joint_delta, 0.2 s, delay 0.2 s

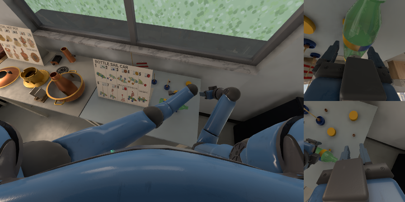R joints 31 4 116 24 -93 -39, 509 -367 142, 55 14 -82, 25 -97 0, 33. L joints -50 47 33 -18 -96 -56, 479 -149 44, 6 41 -91, -96 27 6, 90. Torso joints 655. Base. Camera 95 -1 803, 48 -1 -88, -2 -100 0

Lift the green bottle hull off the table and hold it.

L499499502500499500494
